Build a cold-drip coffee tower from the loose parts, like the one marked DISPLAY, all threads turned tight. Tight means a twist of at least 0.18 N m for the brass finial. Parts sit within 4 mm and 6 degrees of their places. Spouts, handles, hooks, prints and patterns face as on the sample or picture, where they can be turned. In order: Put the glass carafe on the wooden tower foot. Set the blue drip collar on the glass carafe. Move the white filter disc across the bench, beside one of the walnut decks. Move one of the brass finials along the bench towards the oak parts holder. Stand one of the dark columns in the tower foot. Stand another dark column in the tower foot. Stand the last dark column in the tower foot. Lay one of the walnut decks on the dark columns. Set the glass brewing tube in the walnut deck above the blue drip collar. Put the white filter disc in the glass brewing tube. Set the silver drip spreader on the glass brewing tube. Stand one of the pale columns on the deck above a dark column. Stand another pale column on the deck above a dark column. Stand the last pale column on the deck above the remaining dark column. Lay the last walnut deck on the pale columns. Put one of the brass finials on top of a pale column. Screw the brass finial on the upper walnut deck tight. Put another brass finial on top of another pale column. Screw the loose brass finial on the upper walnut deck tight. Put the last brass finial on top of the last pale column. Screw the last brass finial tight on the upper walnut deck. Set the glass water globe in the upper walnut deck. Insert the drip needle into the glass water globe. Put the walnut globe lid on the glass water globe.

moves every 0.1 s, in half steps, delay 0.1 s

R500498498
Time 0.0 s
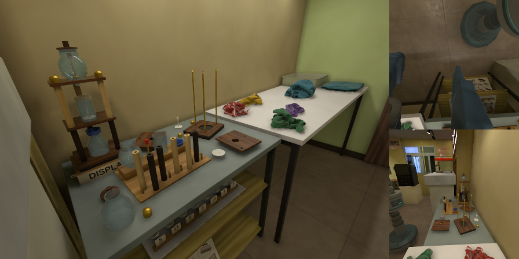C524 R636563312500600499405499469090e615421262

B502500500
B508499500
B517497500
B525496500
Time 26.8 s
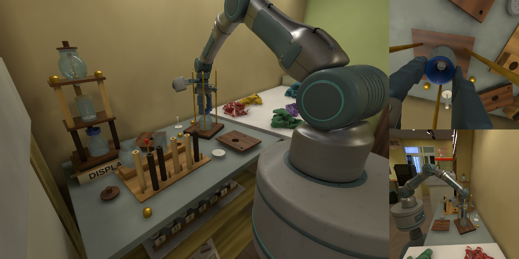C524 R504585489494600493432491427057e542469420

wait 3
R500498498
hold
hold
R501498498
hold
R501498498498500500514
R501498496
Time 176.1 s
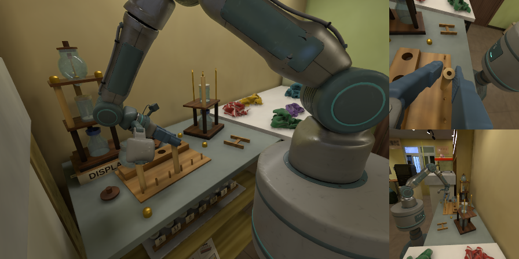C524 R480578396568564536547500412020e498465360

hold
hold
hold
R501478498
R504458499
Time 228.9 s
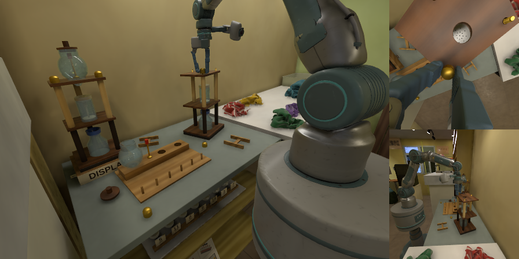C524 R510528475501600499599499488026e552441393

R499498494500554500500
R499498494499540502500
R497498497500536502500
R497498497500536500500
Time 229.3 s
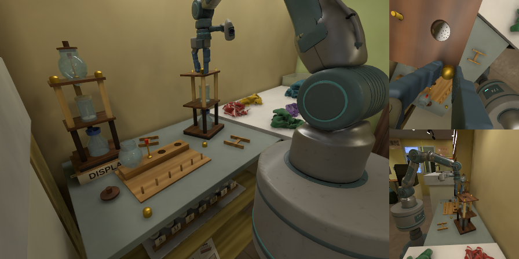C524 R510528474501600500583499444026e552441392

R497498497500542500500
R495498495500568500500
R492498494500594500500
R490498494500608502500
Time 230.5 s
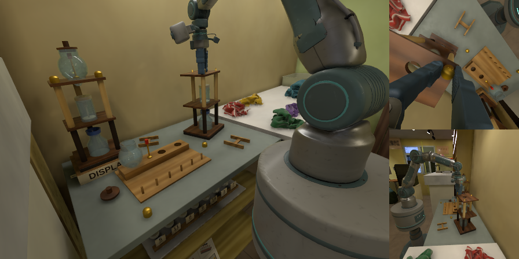C524 R506528473501600499461500408026e550442392

R495498505500596502500
R496498507500608500500
R498498509502610500500
R500498510502612500500
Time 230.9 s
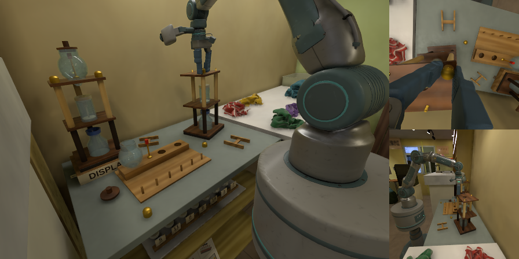C524 R504528474502600498414501449026e549443394

R502498510502612500500
R504498509502612500500
R506498509502606500500
R507498504502580500500
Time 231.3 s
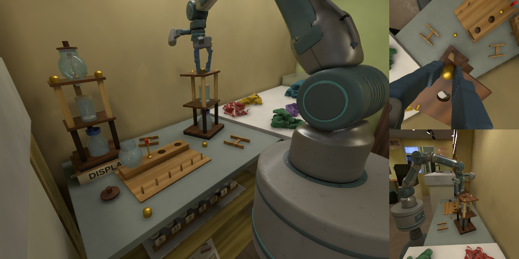C524 R504528477501600498405502530026e548444396

R507498502502552500500
R506498501501538498500
R506498499501536498500
R506498499502536500500
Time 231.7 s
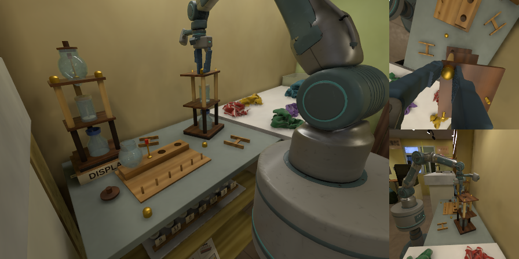C524 R505529478501600498428502570026e549444396

R506498499500542500500
R508498500500568500500
R512498499500596498500
R514498499500608498500
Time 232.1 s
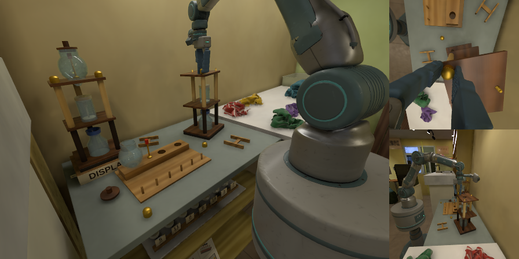C524 R506529479500600499459501591026e549444396

R514498497500610498500
R513498493500612498500
R512498491500608498500
R510498491500592498500
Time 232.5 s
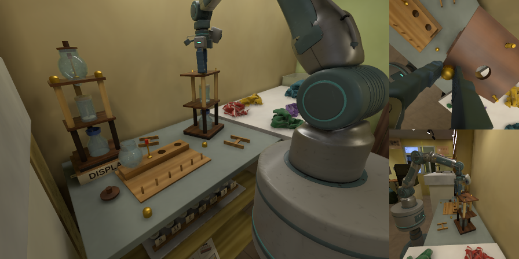C524 R508529479500600499538501592026e550443396

R506498492500572498510
R504498493500540500508
R501498496500514500500
hold
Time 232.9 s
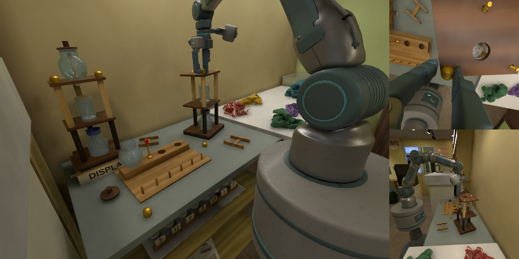C524 R510529478500600499580500560036e551442395

R500498498500494500500
R500498502500470500500
R499498506500442500500
R496498509500416500500
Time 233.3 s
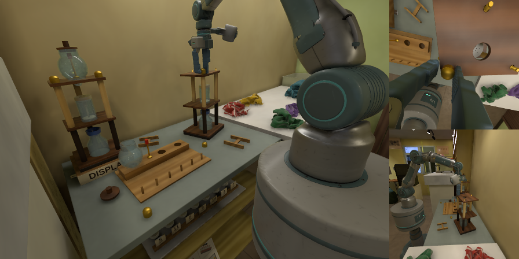C524 R510529478500600499575500566034e551443395

R491498506500398500500
R486496503500390500500
R485496499500388500500
R486498495500388500500
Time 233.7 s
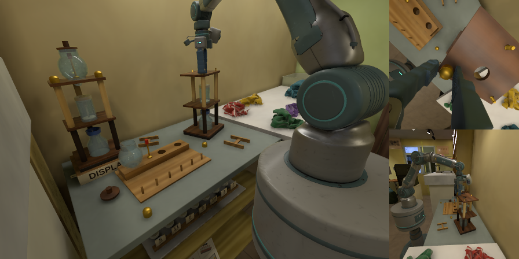C524 R508529480501600498514501599034e550445397

R486498493500388502500
R487496491500388502500
R491496488500388502500
R494496485500388502500
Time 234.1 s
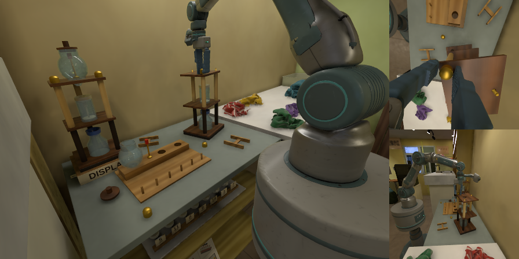C524 R505529479502600499445502583034e548445397

R496498484499388502500
R498498484498388500500
R502498483500388500500
R506496482500388500500
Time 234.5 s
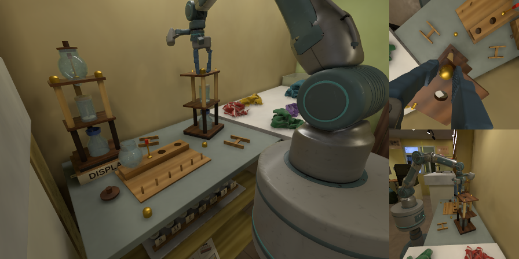C524 R503529476501600499401501515034e548444395

R508496484498388500500
R511498485498388500500
R514498488498388500500
R516496490500388500500
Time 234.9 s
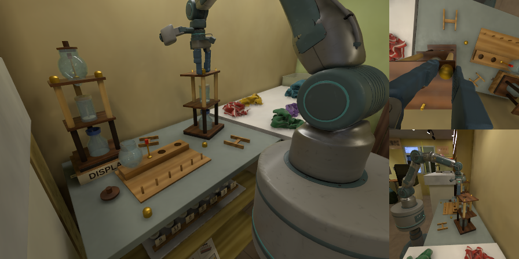C524 R504529473501600500430501429034e549442392

R517496494500388500500
R517498496498388500500
R516498500498388499500
R516498504500388498500
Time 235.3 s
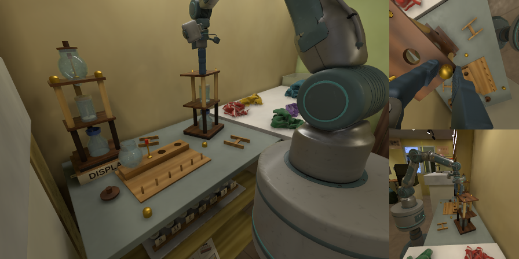C524 R507528472500600500506500400034e551440390

R516496506500388500500
R514496507500388500500
R511496510502388500500
R507498513502388500500
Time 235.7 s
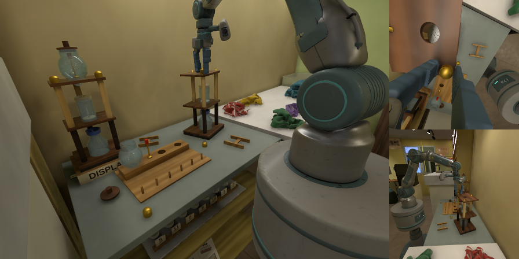C524 R510528473500600499578500438034e553440391

R505498513501392498500
R500498510500408498500
R493498506500428500488
R494498501502460500500
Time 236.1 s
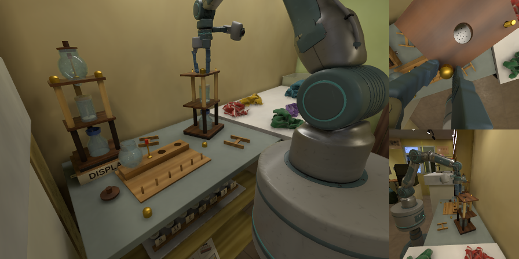C524 R511528476500600499600500503034e552442394

R500498498502486500500
hold
hold
hold
hold
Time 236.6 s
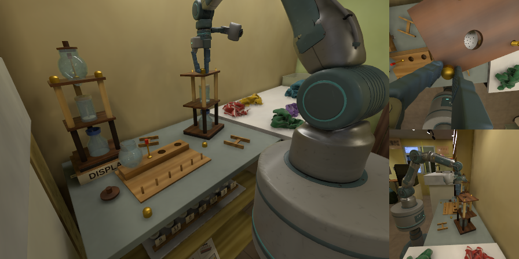C524 R510528477501600499596500529025e551442394

hold
R501496494500528500500
R500496492500560500500
R499496488500586502500
R499496488500602502500
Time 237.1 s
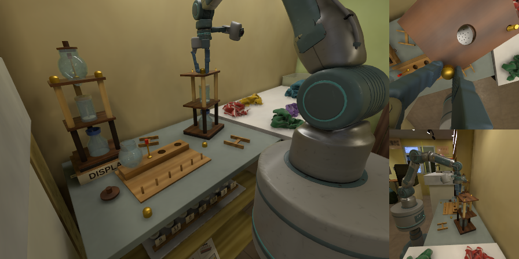C524 R510528476501600499600499500025e552442393

R497496486500610500500
R493496489500612500500
R491496490500612500500
R490496492500612502500
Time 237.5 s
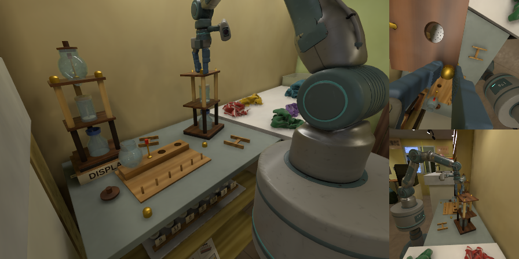C524 R509528473502600500568499427025e552441392

R490496494500612502500
R489496497500612502500
R489496499500612502500
R490496500500612502500
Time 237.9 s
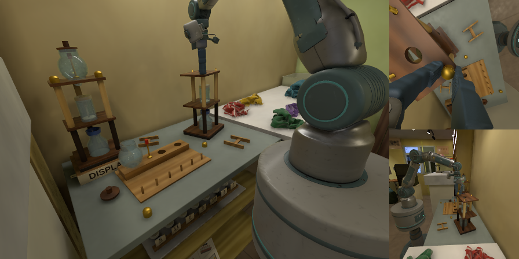C524 R507529473502600499491500400025e550441392

R491496504502612501500
R493496506502612501500
R496496507502612501500
R496496509502612501500
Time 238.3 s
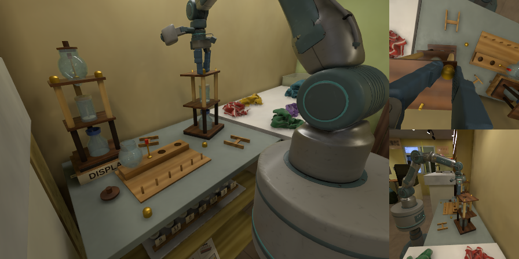C524 R505529474502600499427501432025e549442393

R500496508502612501500
R502496508502612500500
R504498509502612500500
R506496509502612500500
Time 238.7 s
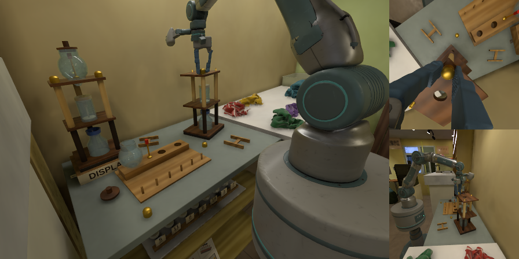C524 R504529476501600498402502519025e548444395

R508498506501612498500
R510498506501612498500
R511498503501612498500
R513496501501606498500
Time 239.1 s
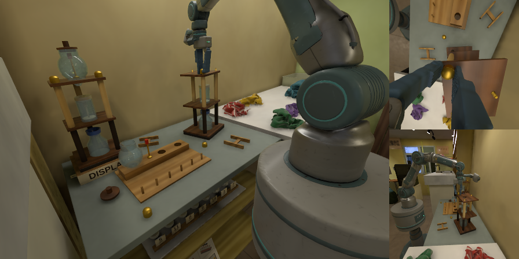C524 R505529478500600498439502580025e549444397

R510496498501580498500
R507496496500554498500
R505496497500540498500
R505496497500536500500
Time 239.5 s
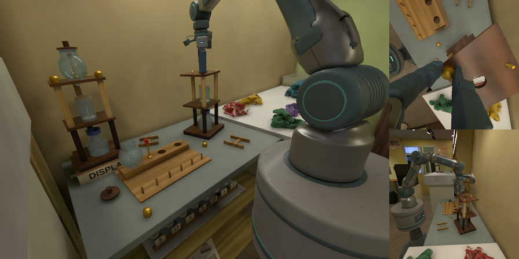C524 R507529479500600498496502600025e550444396

R505496495500536500500
R505496495500542500500
R507496494500568500500
R510496491500592500500
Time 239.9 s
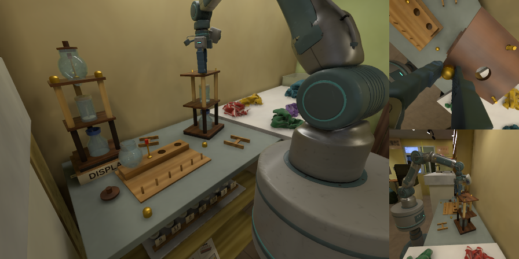C524 R508529479500600499531501595025e550444396

R508496492500590498500
R506496492500572498510
R502496493500540498508
R501496496498514500500
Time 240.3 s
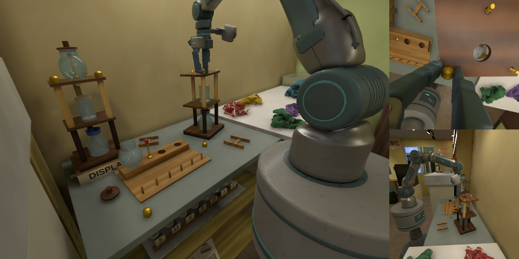C524 R510529478500600499577500564027e551443395

R499498496
R500498498500494500500
R500498502500470500500
R499498506500442500500
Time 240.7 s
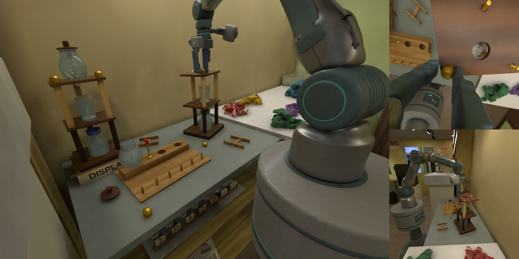C524 R510528478500600499579500562033e551443395

R496498507500416500500
R491498506500398500500
R486498503500390500500
R485498499500388502500
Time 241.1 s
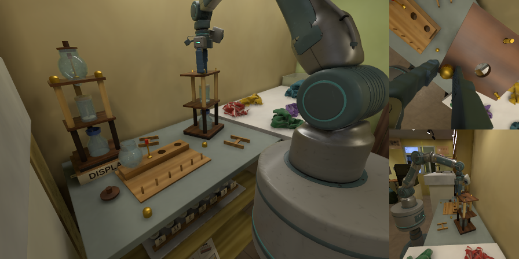C524 R508529480501600498525502597033e550444397

R486498495500388502500
R488496493500388502500
R487496491500388502500
R489496488500388502500
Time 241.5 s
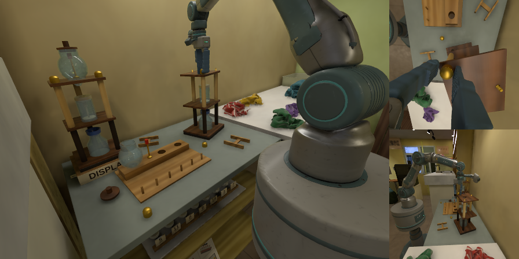C524 R505529479502600498445502583033e548445397

R492498485500388502500
R496498484500388502500
R500498484498388500500
R502496483498388500500
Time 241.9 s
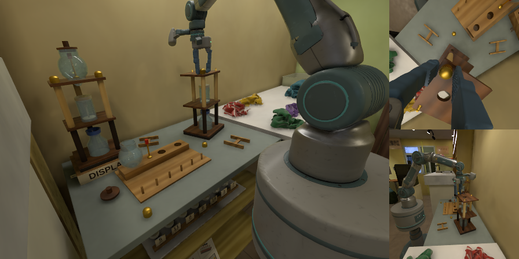C524 R503529477501600499403502525033e548444395

R504496483498388500500
R508496484500388502500
R513498485500388500500
R516496488498388500500
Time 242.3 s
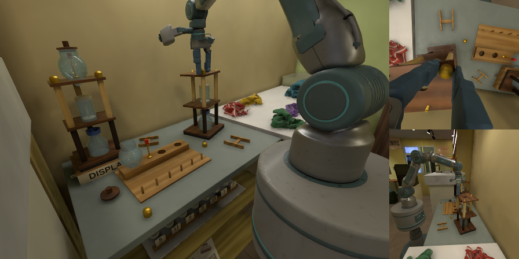C524 R504528473501600500423501436033e549442393

R515496492498388500500
R515498494498388500500
R517498496500388498500
R518498500500388498500
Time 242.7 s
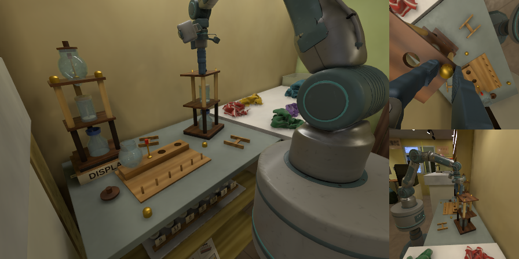C524 R506528472501600500485500401033e551441391

R517496504500388500500
R516496506500388500500
R512496507500388500500
R511498510500388498500
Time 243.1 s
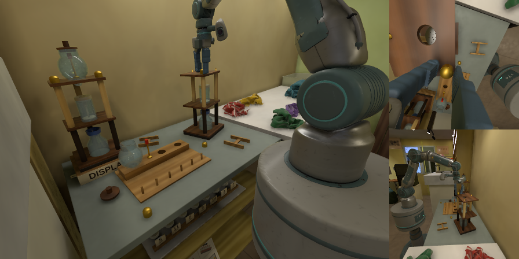C524 R510528473500600500571500430033e552440391

R507498513500390498500
R505498513500392500500
R500498508502406500500
R495498505502428500488
